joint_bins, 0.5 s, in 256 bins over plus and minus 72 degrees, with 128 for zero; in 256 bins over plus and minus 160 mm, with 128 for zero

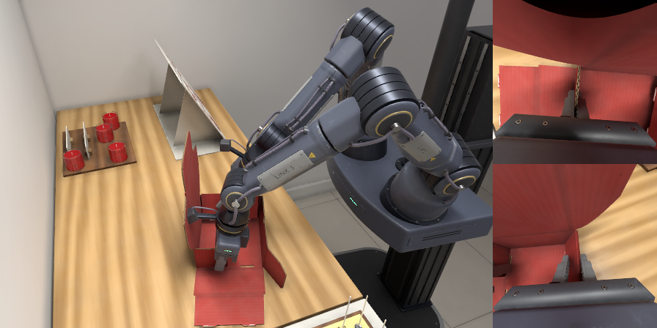R joints -64 64 -43 97 -17 18 66, 537 17 57, 57 -12 -82, -22 -98 0, 22. L joints 0 48 1 87 -31 37 10, 577 186 16, 20 -4 -98, -22 -98 0, 2. Torso joints 473. Base. Camera 668 789 726, -20 -79 -58, -97 24 0

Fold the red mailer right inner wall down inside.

129 131 127 130 128 123 129 20 128 128 128 128 128 128 128 0 129 128 128 128
